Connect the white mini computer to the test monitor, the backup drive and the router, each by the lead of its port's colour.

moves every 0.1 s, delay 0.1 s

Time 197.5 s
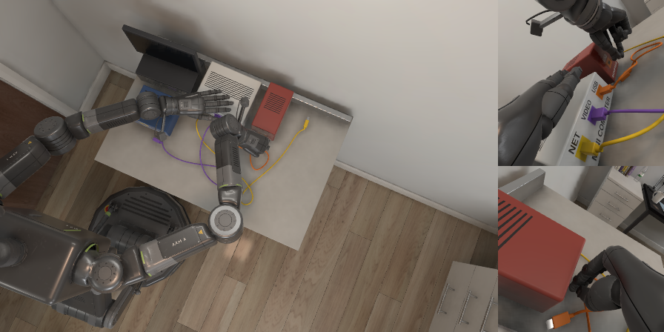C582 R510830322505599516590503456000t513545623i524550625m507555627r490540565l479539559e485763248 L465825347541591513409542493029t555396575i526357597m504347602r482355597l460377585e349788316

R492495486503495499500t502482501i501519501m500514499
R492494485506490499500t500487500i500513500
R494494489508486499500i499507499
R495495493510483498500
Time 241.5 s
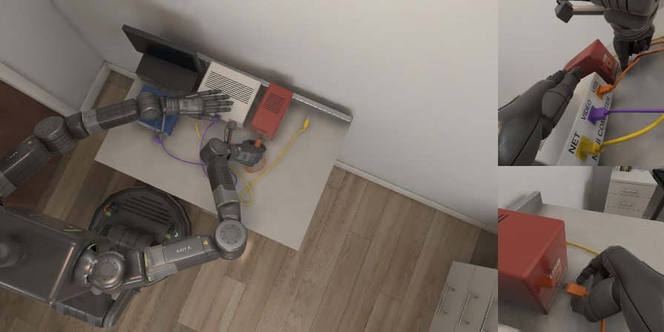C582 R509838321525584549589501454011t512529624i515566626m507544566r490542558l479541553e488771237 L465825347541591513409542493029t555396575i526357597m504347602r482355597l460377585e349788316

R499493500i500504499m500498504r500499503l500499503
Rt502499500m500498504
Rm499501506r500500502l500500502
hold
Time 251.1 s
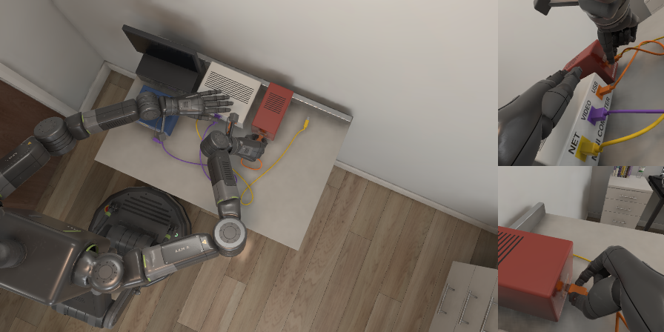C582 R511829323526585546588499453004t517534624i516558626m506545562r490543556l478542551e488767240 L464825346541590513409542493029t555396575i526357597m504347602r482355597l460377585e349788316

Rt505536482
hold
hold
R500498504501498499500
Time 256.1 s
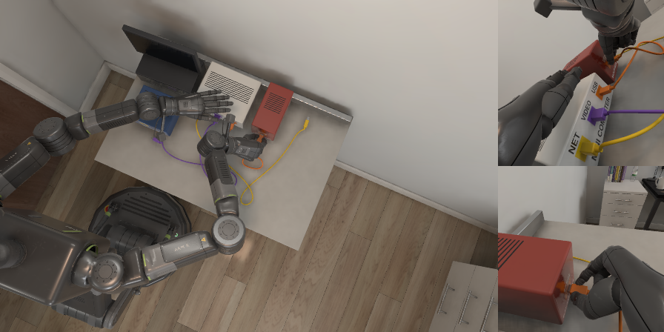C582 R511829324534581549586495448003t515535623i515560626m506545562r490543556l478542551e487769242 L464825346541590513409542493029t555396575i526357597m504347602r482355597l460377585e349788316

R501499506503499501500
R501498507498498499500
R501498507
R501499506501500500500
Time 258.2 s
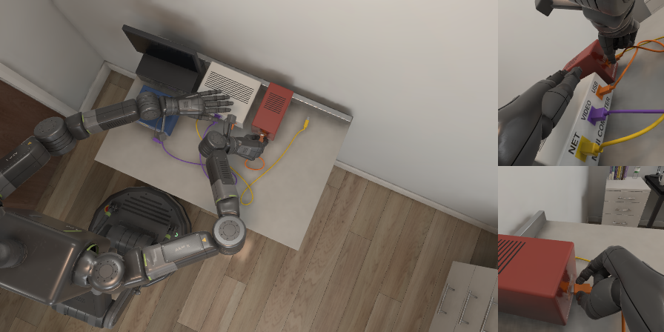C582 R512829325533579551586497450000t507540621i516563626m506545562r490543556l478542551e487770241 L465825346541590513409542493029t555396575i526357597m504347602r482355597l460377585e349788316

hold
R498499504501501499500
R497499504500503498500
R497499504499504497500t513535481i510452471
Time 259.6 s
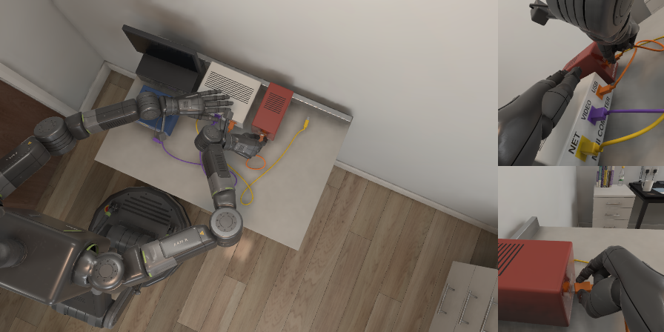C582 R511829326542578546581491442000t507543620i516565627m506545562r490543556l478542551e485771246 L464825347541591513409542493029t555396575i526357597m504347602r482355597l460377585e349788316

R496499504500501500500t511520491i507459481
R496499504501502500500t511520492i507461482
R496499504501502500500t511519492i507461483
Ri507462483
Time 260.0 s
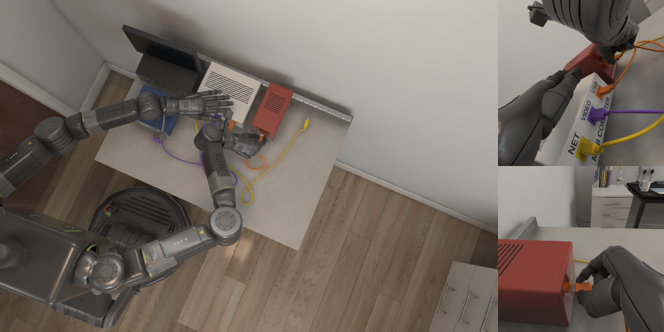C582 R511829326543578545579492439000t507542621i515565627m506545562r490543556l478542551e484771248 L465825346541591513409542493029t555396575i526357597m504347602r482355597l460377585e349788316

hold
Rt512519492i507463483
hold
Ri507464484
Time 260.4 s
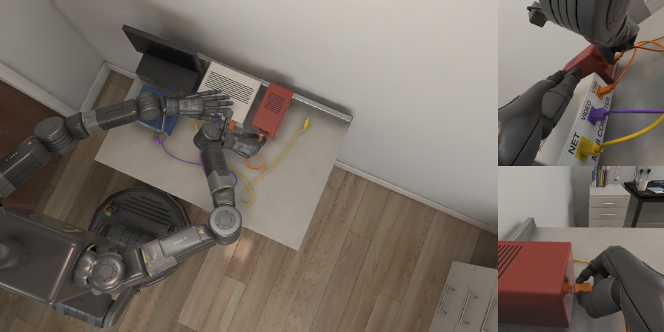C582 R511829326543578545579492439000t507541621i515564627m506545562r490543556l478542551e484771248 L465825346541591513409542493029t555396575i526357597m504347602r482355597l460377585e349788316

R498499505500500500500
R498499505500502500500
R497499505501504500500
R498499505501505500500
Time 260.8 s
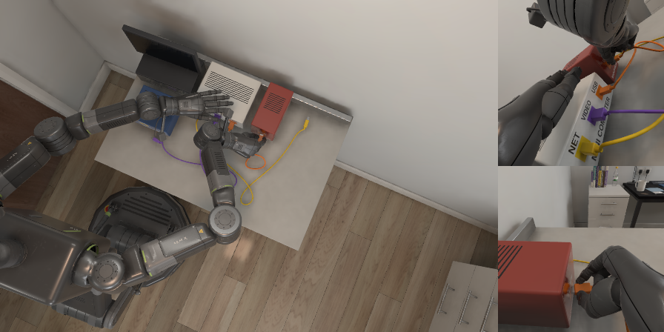C582 R511829326544578544577491437000t507541621i515564627m506545562r490543556l478542551e483772249 L464825346541590513409542493029t555396575i526357597m504347602r482355597l460377585e349788316

R498499505501505500500
R498499505500504500500
R499499505500503500500
hold
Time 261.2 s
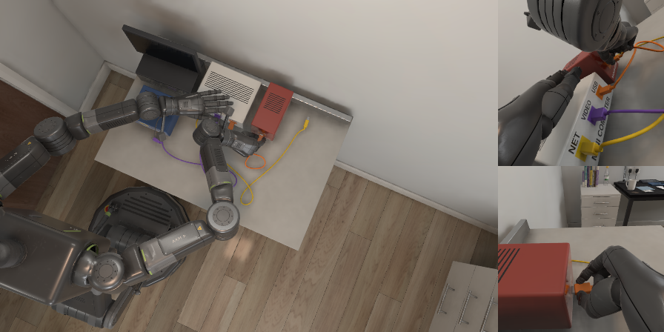C582 R511829326547578540573491432000t507541621i515564627m506545562r490543556l478542551e482772252 L464825346541590513409542493029t555396575i526357597m504347602r482355597l460377585e349788316

hold
R499499503
R499499502
R499499501500500500500
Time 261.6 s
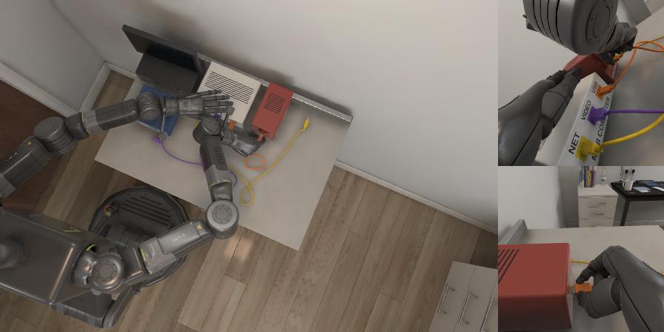C582 R511829326547578540572491431000t507540621i515564627m506545562r490543556l478542551e482772252 L464825346541590513409542493029t555396575i526357597m504347602r482355597l460377585e349788316

R499499500
hold
hold
R498499501
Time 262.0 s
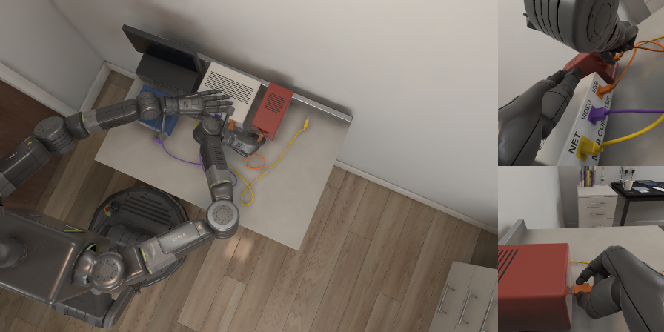C582 R511829326547579540572491431000t507539621i515563627m506545562r490543556l478542551e482772251 L464825347541591513409542493029t555396575i526357597m504347602r482355597l460377585e349788316

hold
hold
hold
Rt506511497i503482494
R499499500t500501500i500500501
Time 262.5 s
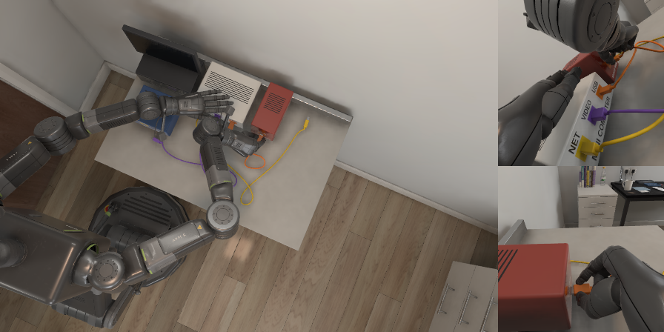C582 R511829326547579540572491431000t507539622i515563627m506545562r490543556l478542551e482772251 L465825347541591513409542493029t555396575i526357597m504347602r482355597l460377585e349788316

Rt500499500i500501500
R499499500t501498500i500501499
Rt501498500i500501499
Rt501498500i500502499
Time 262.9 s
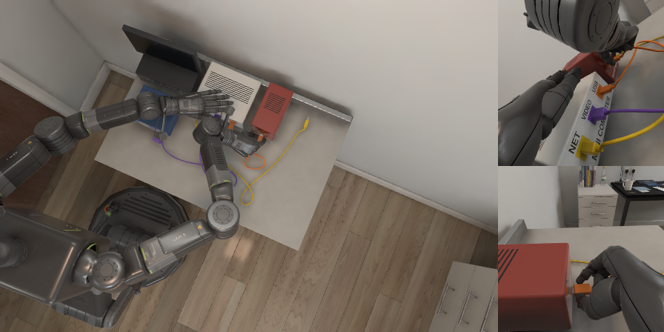C582 R511829326547579540572491431005t507537622i515566627m506545562r490543556l478542551e482772251 L465825347541591513409542493029t555396575i526357597m504347602r482355597l460377585e349788316

Rt504489502i500507499m500499504r500499504l500499503
Rt506488502i500505499m500500505r500499503
Rt506492502i500502499m500500506r500498506l501498506
Ri500498500m500500506r500499504l500499503
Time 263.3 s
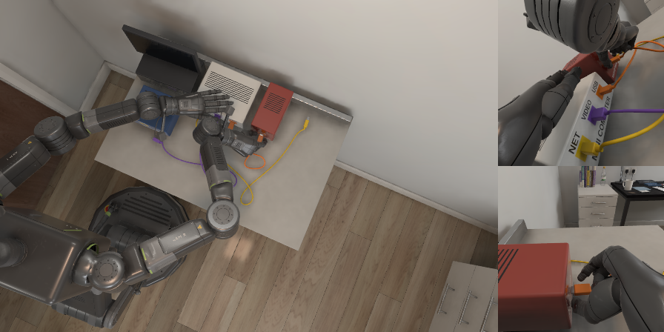C582 R511829326547579540572491431016t511527623i515571626m506545567r490541560l478540554e482772251 L465825347541591513409542493029t555396575i526357597m504347602r482355597l460377585e349788316

Rt504498501i500498500r500500504l500500503
R498497499t505497501r500500502l500500502
R498496497t506497501m500500502r500500502e501494500
R497493496r500500502e502489500
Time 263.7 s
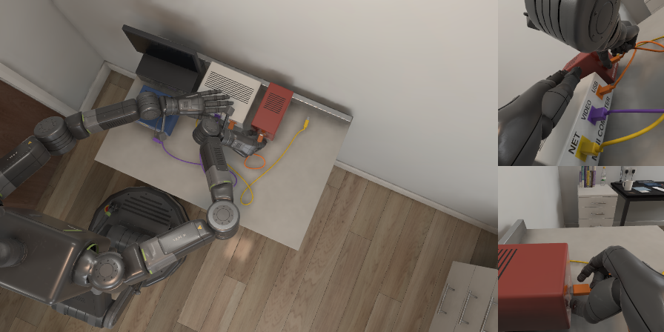C582 R510829325547579540572491432017t513526624i515569626m507545572r490541564l478540558e482771251 L465825347541591513409542493029t555396575i526357597m504347602r482355597l460377585e349788316

R497487496t505498501r500500502l501500501e503486499
R497481495500499500500m500499501
R497475492500497500500r500499501
R496472490500495500500t500500499m500499501l500499501
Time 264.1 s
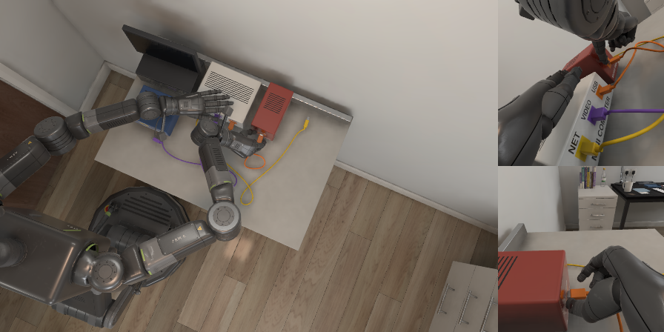C582 R510824324547579540573491432018t518524625i515569626m507544573r490541566l479540559e484767250 L465825347541591513409542493029t555396575i526357597m504347602r482355597l460377585e349788316

R494471489500493500500t498501500
R495472490500492500500t497501500
R495475491500493499500t498501500
R496482493500495499500
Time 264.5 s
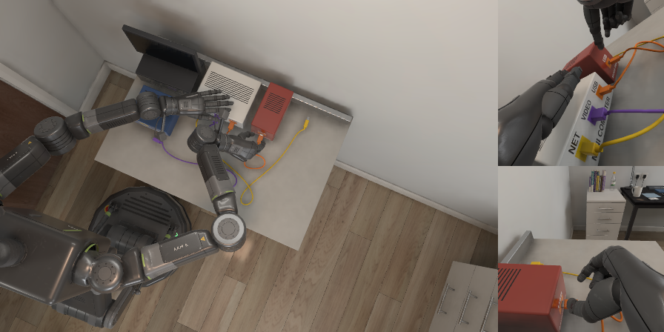C582 R508813320543579545579491439017t516525625i515569626m507543574r490540566l479539560e487762242 L465825347541591513409542493029t555396575i526357597m504347602r482355597l460377585e349788316

R497490496
hold
hold
hold
R499489500 L498488499e499493505
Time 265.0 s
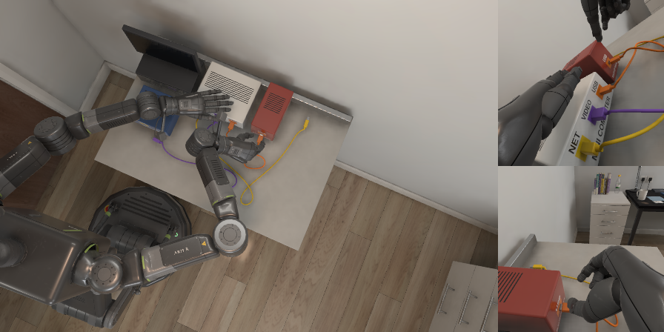C582 R508810319542578546581491442017t515525625i515569626m507543574r490540566l479539560e488760239 L465825347541591513409542493029t555396575i526357597m504347602r482355597l460377585e349788316

R499479499 L498478499e497484510
R499472499 L498472499e497478512
R499474499 L498475499e498479510
R498483500 L499483499e501486505
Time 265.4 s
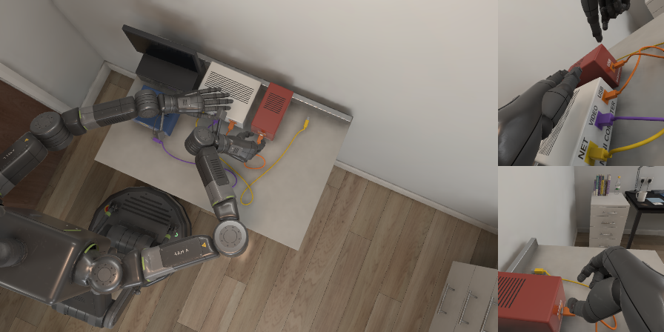C582 R508803319542578546581491442017t515525625i515569626m507543574r490540566l479539560e489758238 L464817347541590513409542493029t555396575i526357597m504347602r482355597l460377585e347781321

Le501494501
R499498500
hold
hold
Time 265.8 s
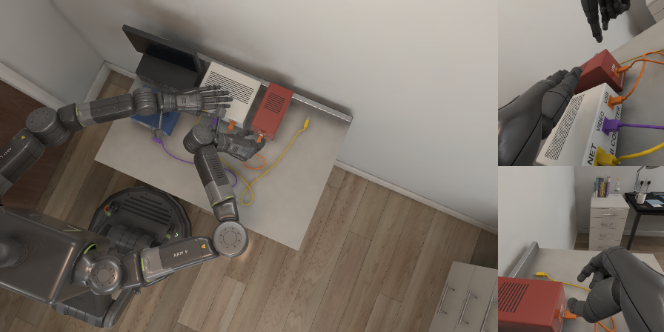C582 R508800319542578546581491442017t515525625i515569626m507543574r490540566l479539560e489757238 L465815347541591513409542493029t555396575i526357597m504347602r482355597l460377585e347779321

hold
hold
L497498498
hold
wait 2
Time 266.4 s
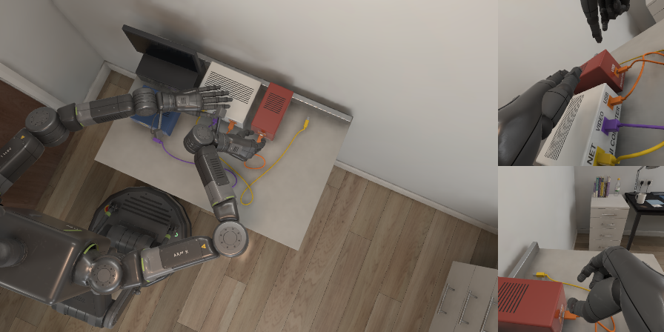C582 R508800319542578546581491442017t515525625i515569626m507543574r490540566l479539560e489757238 L464815346541590513409542493029t555396575i526357597m504347602r482355597l460377585e347779321

hold
B500495499
B500486498
B500476497
R503500497500500501500 B500467496
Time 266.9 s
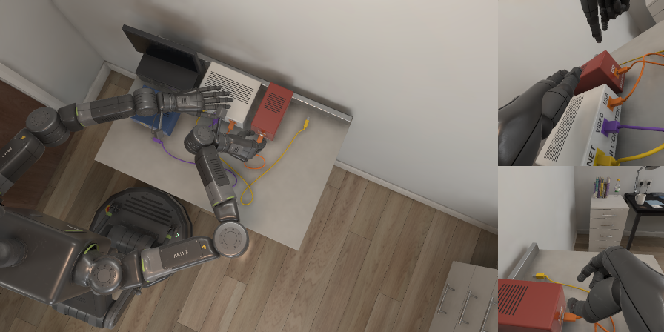C582 R510800317542578545581490442017t515525625i515569626m507543574r490540566l479539560e494757235 L467814345541590512409542493029t555396575i526357597m504347602r482355597l460377585e352779320

B500459495
B500453494
B499448493
B499446492
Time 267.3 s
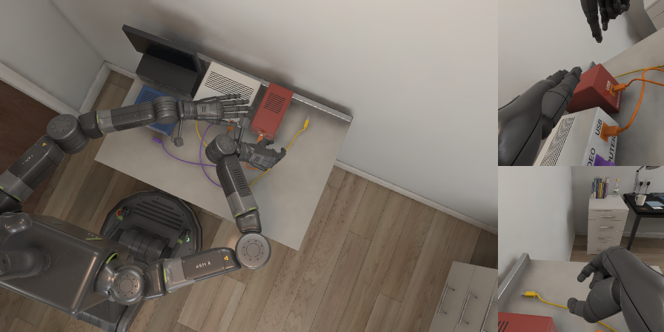C582 R530800308542579545580491440017t515525625i515569626m507543574r490540566l479539560e512757226 L487815337541591512409542495029t555396575i526357597m504347602r482355597l460377585e372779313

B500444492
B500445492
B499447493
L498499500 B499452494
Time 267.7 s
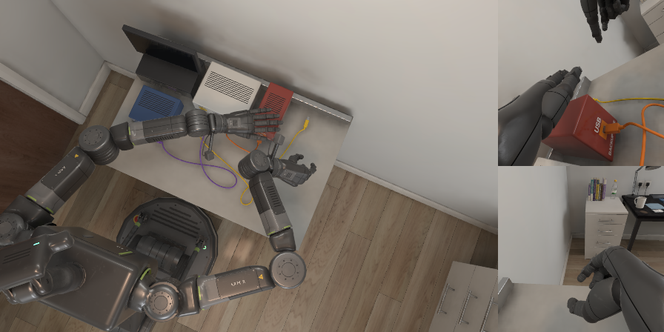C582 R554800295543579544578491438017t515525625i515569626m507543574r490540566l479539560e534757214 L512815325541591511409541497029t555396575i526357597m504347602r482355597l460377585e396779304

B500457494
B500465495
B500473496
R497498501 B500482498
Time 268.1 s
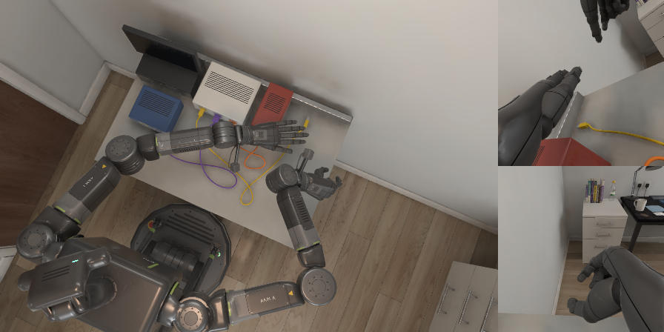C582 R571800286544579543577491437017t515525625i515569626m507543574r490540566l479539560e548757206 L529815316541591510409541499029t555396575i526357597m504347602r482355597l460377585e411779298

hold
hold
hold
hold
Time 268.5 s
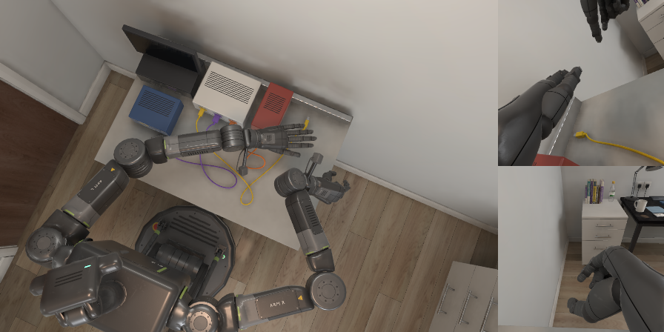C582 R573800285544579543577491437017t515525625i515569626m507543574r490540566l479539560e550757206 L532815315541590510409542499029t555396575i526357597m504347602r482355597l460377585e413779298

hold
hold
hold
hold
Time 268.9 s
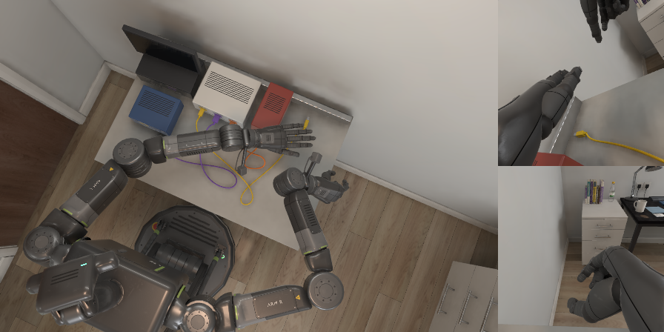C582 R574800285544579543577491437017t515525625i515569626m507543574r490540566l479539560e550757205 L532815315541591510409542499029t555396575i526357597m504347602r482355597l460377585e413779297

hold
hold
hold
hold
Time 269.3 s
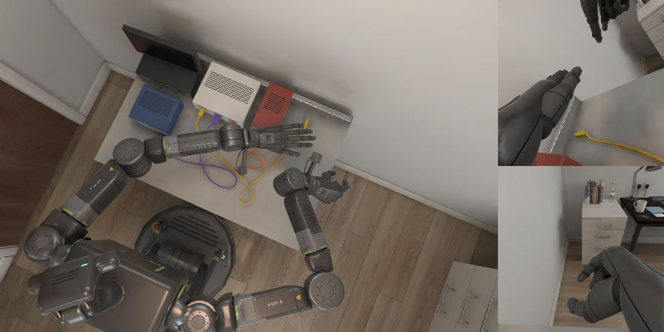C582 R574800285544579543577491437017t515525625i515569626m507543574r490540566l479539560e550757205 L532815315541590510409542499029t555396575i526357597m504347602r482355597l460377585e413779297

Rt499497501i500504501m499500504
Rt499486502i500516502m499504520
Rt500474501i503525501m498524542
Rt500469498i507528498m499547544
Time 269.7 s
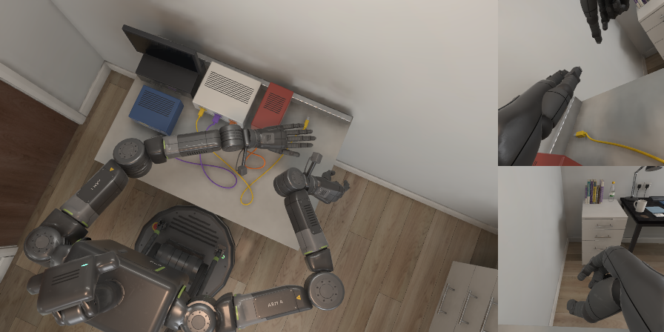C582 R574800285544579543577491437032t515516626i515581628m506544589r490540566l479539560e550757205 L532815315541591510409542499029t555396575i526357597m504347602r482355597l460377585e413779297

Rt500477496i506520496m500556526
Rt500488497i505510497m502536507
Rm502519500
Rm501507500
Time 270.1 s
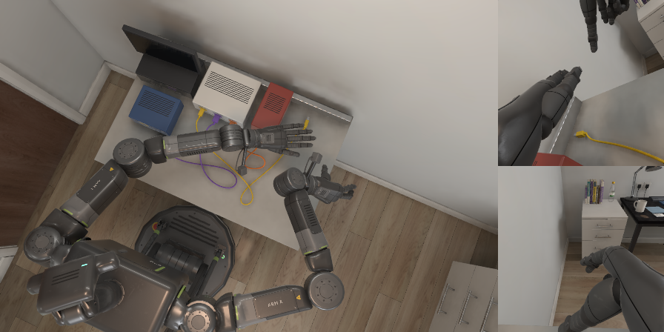C582 R574800285544579543577491437096t515489623i522602626m506602625r490540566l479539560e550757205 L532815315541591510409542499029t555396575i526357597m504347602r482355597l460377585e413779297

Rt500502501i501500500m500497500 L497498500
R495500502501499503500t500507502i501495500m500489500 L490496503499500502500e495493506
R491502504502497507500t500512502i500491500m500489500 L480494508499499505500e487485513
R485505508503495512500t500512501i500494499m500488500 L466491515498498509500e478478520
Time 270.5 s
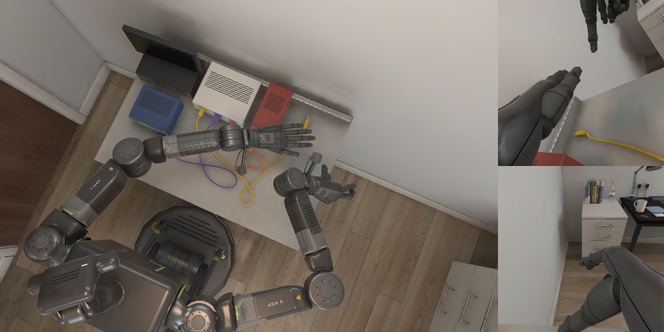C582 R573801285542579544578493438090t515493624i524596627m506598625r490540566l479539560e550757205 L530814316540591510408540498029t555396575i526357597m504347602r482355597l460377585e411777300

R481507510504494515500t500509499i500497498m500488500 L456490520496498511500e472478522
R478508512505493518500t500507499i500494499m500488500 L450488522495498513500
R478509512505492519500t500509500i500490500m500488500 L448488523495498514500
R479508512505492518500t500511500i500489500m500488500 L449488522496498514500
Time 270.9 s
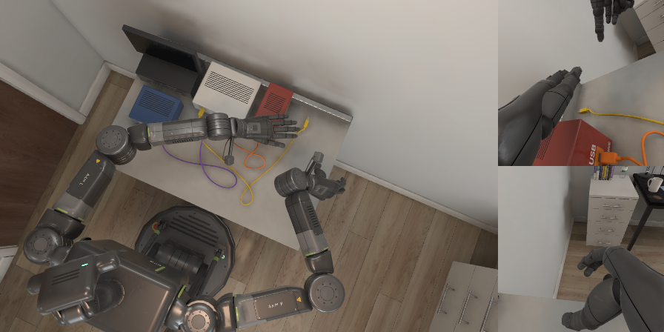C582 R565804290521583551582514445065t515506624i523588626m506583626r490540566l479539560e550758203 L513811324525597506403526494029t555396575i526357597m504347602r482355597l460377585e399769308

R479509512505493518500t500511500i500489500m500488500 L450491522496498514500
R479509513505493518500t500510500i500489500m500494500 L457500519496499511500
R479509513505492519500t500510500i500488500m500494500 L466511515497499509500e485499504
R479509513505492519500t500509500i500494500 L480519509e494503502
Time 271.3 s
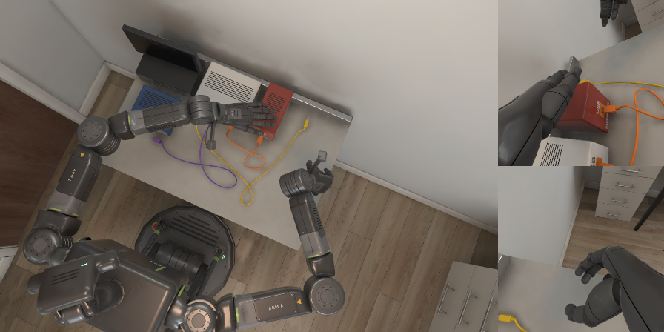C582 R556808295495582557581537454038t515519625i523573626m506570626r490540566l479539560e550759202 L494810332509600501401509491029t555396575i526357597m504347602r482355597l460377585e390766312

R478510512505492519500t500504500i500496500 L491520503
R478511512505493519500t500502499i500497499m500498499 L497519500500500501500
R478510513505493518500t500502500i500499500m500500499 L499515499
R478509513505492518500 L499513499
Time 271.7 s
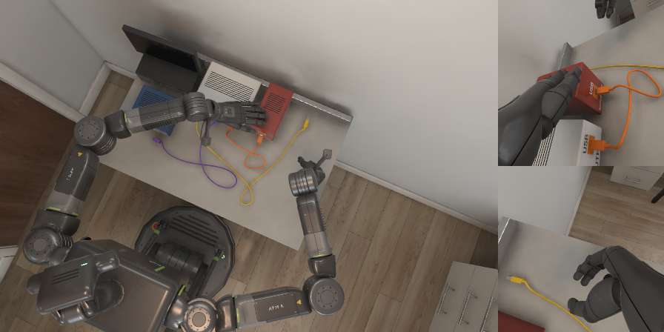C582 R547813301469573561572560465026t515525624i523566625m506566625r490540566l479539560e550762202 L491818333505600501401505491029t555396575i526357597m504347602r482355597l460377585e389769311

R478510513505492518500t500501500m500501500 L498513499
R478510514506492519500 L497515499
R478512514505493518500 L497517499m500502503r501503503
R479512514505493518500 L497520500m500502503
